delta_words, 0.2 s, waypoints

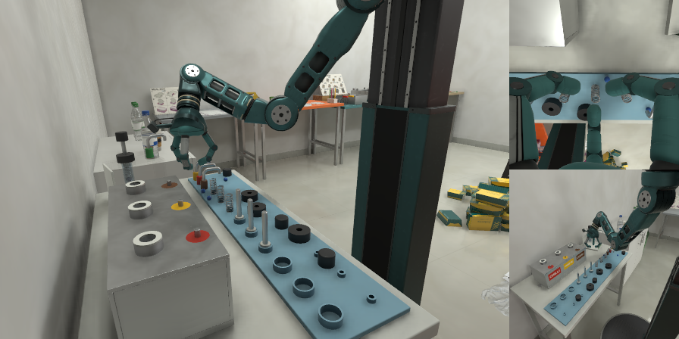R -180 240 774, -1 100 0, 7 0 100, 33, tips 0 -27 137, 21 12 137, -21 12 137. Base. Camera 376, -1 31 95, 100 4 0

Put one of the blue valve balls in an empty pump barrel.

R right 10 down 17 away 16 tipaway 0 close 3t500503499i500500499m501500500 B500500500
